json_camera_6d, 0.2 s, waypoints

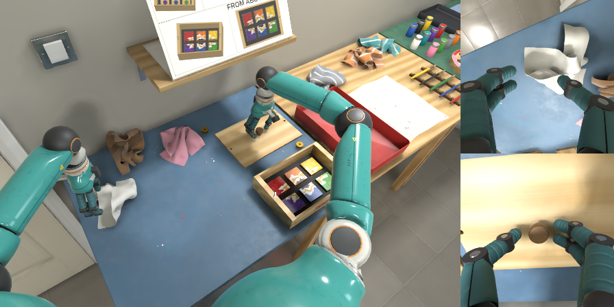R 110 -89 1142, -2 62 78, -82 43 -37, 45, tips 0 -31 145, 12 31 146, -12 30 146. L -367 124 843, -3 63 78, -19 -77 62, 58, tips 0 38 146, 12 -37 147, -12 -38 147. Base. Camera 862, 3 -63 -78
{"right": {"position": [0.110, -0.089, 1.142], "rotation": [0.565, 0.653, -0.504, -0.825, 0.429, -0.369], "gripper": 0.045, "thumb": [0.000, -0.031, 0.145], "index": [0.012, 0.031, 0.146], "middle": [-0.012, 0.030, 0.146]}, "left": {"position": [-0.367, 0.124, 0.843], "rotation": [-0.982, 0.128, -0.139, -0.187, -0.765, 0.616], "gripper": 0.058, "thumb": [0.000, 0.038, 0.146], "index": [0.012, -0.037, 0.147], "middle": [-0.012, -0.038, 0.147]}, "base": [0.000, 0.000, 0.000]}

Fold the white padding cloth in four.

{"right": {"position": [0.110, -0.096, 1.128], "rotation": [0.565, 0.653, -0.505, -0.825, 0.429, -0.369], "gripper": 0.045, "thumb": [0.000, -0.031, 0.145], "index": [0.012, 0.031, 0.146], "middle": [-0.012, 0.030, 0.146]}, "left": {"position": [-0.368, 0.125, 0.845], "rotation": [-0.982, 0.127, -0.138, -0.186, -0.765, 0.616], "gripper": 0.041, "thumb": [0.000, 0.027, 0.146], "index": [0.012, -0.027, 0.147], "middle": [-0.012, -0.027, 0.147]}, "base": [0.000, 0.000, 0.000]}
